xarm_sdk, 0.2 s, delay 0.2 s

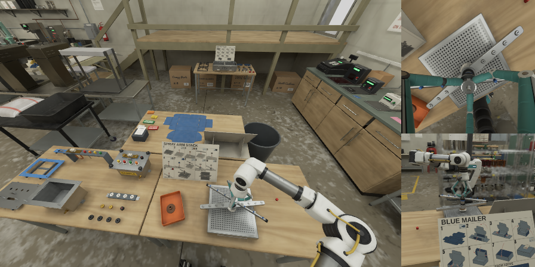R 490 -147 154, -1 0 -100, -88 -48 1, 25, tips 0 -18 166, 19 6 166, -14 13 166. Base. Camera 171 5 982, 72 9 -69, 13 -99 0
arm.set_servo_cartesian([489.6, -147.5, 154.4, 179.7, 0.1, -61.2])
arm.set_gripper_position(122)
arm.move_thumb(0.0, -18.3, 165.8)
arm.move_index(18.8, 6.1, 166.3)
arm.move_middle(-13.7, 12.8, 166.0)
base.move(0.0, 0.0, 0.0)

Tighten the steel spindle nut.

arm.set_servo_cartesian([488.9, -148.5, 155.0, 179.6, 0.3, -74.6])
arm.set_gripper_position(48)
arm.move_thumb(0.0, -2.2, 156.7)
arm.move_index(-4.5, 1.6, 154.7)
arm.move_middle(1.4, -5.7, 154.1)
base.move(-0.1, -0.1, 0.0)
